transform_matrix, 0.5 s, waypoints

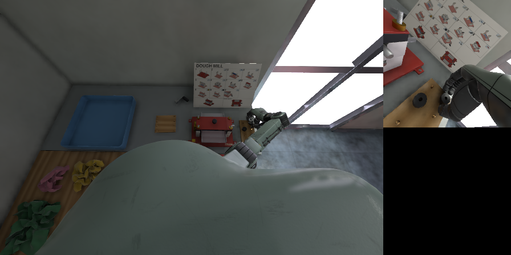R 405 -564 831, 0 0 -100, 98 -19 0, 37, tips 20 28 149, 31 84 150, 8 84 150, -13 49 80. Base. Camera 89 -22 1699, 43 -15 -89, -34 -94 0
matrix: 0.186 0.982 -0.004 0.405 0.982 -0.186 0.003 -0.564 0.002 -0.004 -1.000 0.831; gripper: 0.037; thumb: 0.020 0.028 0.149; index: 0.031 0.084 0.150; middle: 0.008 0.084 0.150; ring: -0.013 0.049 0.080
base: 0.000 0.000 0.000

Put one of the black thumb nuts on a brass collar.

matrix: 0.187 0.982 -0.003 0.405 0.982 -0.187 0.001 -0.564 0.000 -0.003 -1.000 0.832; gripper: 0.028; thumb: 0.020 0.034 0.149; index: 0.031 0.079 0.150; middle: 0.008 0.079 0.150
